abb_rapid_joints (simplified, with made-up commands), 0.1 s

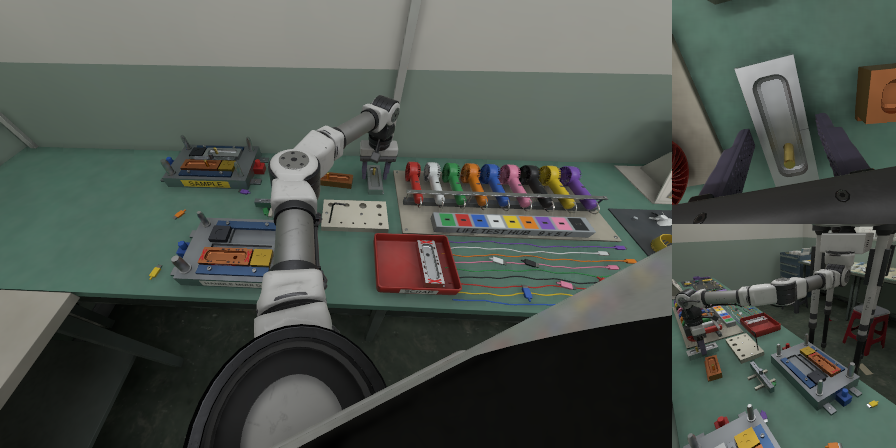R joints 9 89 94 54 88 86 141, 787 -392 30, 0 0 -100, 41 91 0, 60. Torso joints 601. Base. Head -22 52. Camera 240 -28 585, 57 -23 -79, -38 -93 0
MoveAbsJ [8.6,89.4,94.0,53.9,87.9,86.3,141.5], v10, fine, tool0;
g_MoveTo 59.8;
Set_torso [600.9];
Set_base [0.0,0.0,0.0];
Set_head [-22.1,52.0];

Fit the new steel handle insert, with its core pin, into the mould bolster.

g_MoveTo 19.8;
Set_base [-0.1,0.0,0.0];
